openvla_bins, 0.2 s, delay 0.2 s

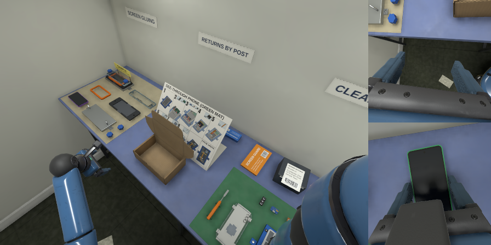R 667 380 750, 33 25 91, 79 46 -41, 74. L -374 175 781, 4 17 98, 66 73 -16, 94. Base. Camera 830, 0 -66 -75

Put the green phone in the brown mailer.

117 124 105 128 125 126 189 128 128 128 128 128 128 255 128 128 128
